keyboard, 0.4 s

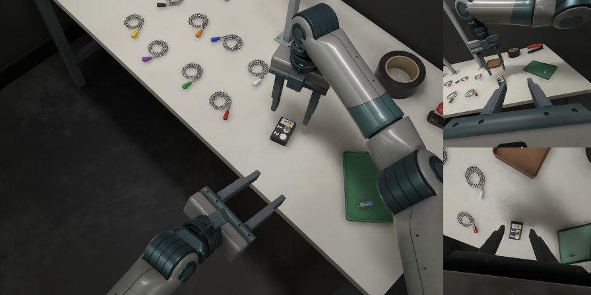R 154 951 580, -5 99 -11, 88 0 -47, 68. L 81 879 357, 65 42 63, 68 6 -73, 58. Camera 1019, -1 89 46, 100 1 0

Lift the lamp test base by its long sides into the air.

R> a2 f37 s3 j1
